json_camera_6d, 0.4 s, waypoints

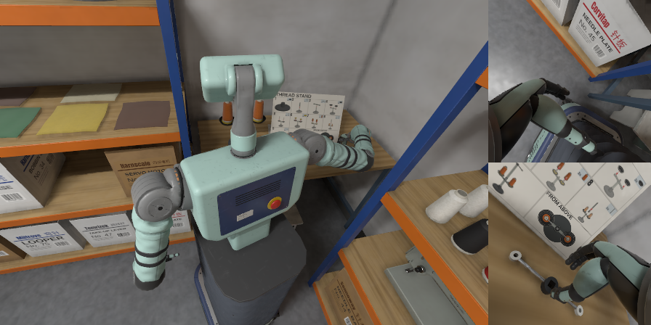R 557 -90 1319, -8 69 71, 7 -71 70, 46, tips 13 10 105, 18 68 105, 4 68 105. L -352 468 1137, 74 0 67, 61 -42 -67, 81, tips 13 10 103, 18 -89 104, 3 -89 105. Base. Camera 1657, 6 -71 -70
{"right": {"position": [0.557, -0.090, 1.319], "rotation": [-0.994, -0.105, -0.009, 0.069, -0.712, 0.699], "gripper": 0.046, "thumb": [0.013, 0.010, 0.105], "index": [0.018, 0.068, 0.105], "middle": [0.004, 0.068, 0.105]}, "left": {"position": [-0.352, 0.468, 1.137], "rotation": [-0.281, -0.906, 0.316, 0.607, -0.423, -0.672], "gripper": 0.081, "thumb": [0.013, 0.010, 0.103], "index": [0.018, -0.089, 0.104], "middle": [0.003, -0.089, 0.105]}, "base": [0.000, 0.000, 0.000]}

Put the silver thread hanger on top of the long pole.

{"right": {"position": [0.556, -0.055, 1.351], "rotation": [-0.997, -0.081, 0.002, 0.058, -0.703, 0.708], "gripper": 0.046, "thumb": [0.013, 0.010, 0.105], "index": [0.018, 0.068, 0.105], "middle": [0.004, 0.068, 0.105]}, "left": {"position": [-0.352, 0.468, 1.137], "rotation": [-0.281, -0.906, 0.316, 0.607, -0.423, -0.673], "gripper": 0.081, "thumb": [0.013, 0.010, 0.103], "index": [0.018, -0.089, 0.104], "middle": [0.003, -0.089, 0.105]}, "base": [0.000, 0.000, 0.000]}
